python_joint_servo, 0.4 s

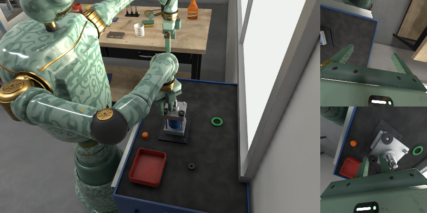R joints 97 17 -92 98 -121 108 91, 426 -27 144, 0 0 -100, 71 71 0, 30. L joints 123 70 -106 119 144 -118 88, 376 333 222, 0 0 -100, 0 100 0, 110. Torso joints 418. Base. Camera 575 -636 795, -19 68 -71, 97 22 -5
right.servo_j([1.701, 0.302, -1.602, 1.706, -2.108, 1.880, 1.586])
right.gripper.move(0.030)
left.servo_j([2.142, 1.224, -1.845, 2.072, 2.508, -2.055, 1.528])
left.gripper.move(0.110)
torso.move(0.418)
base.move(0.000, 0.000, 0.000)

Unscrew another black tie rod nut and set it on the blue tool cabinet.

right.servo_j([1.628, 0.301, -1.516, 1.707, -2.224, 1.989, 2.362])
right.gripper.move(0.014)
